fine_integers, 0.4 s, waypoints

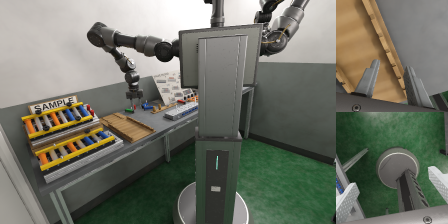R 317 -284 423, 0 0 -100, -62 -78 0, 110. L 173 512 131, -1 0 -100, 30 -95 0, 39. Base. Camera -872 94 525, 91 17 -38, 16 -99 -7
31677,-28361,42282,-29673,10306,-16,11000,17297,51167,13112,31037,4740,-86,3879,0,0,0

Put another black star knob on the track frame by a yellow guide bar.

31680,-28356,42280,-29670,10305,-2,11000,29844,40508,13154,29648,10275,11,3879,-3,-1,5
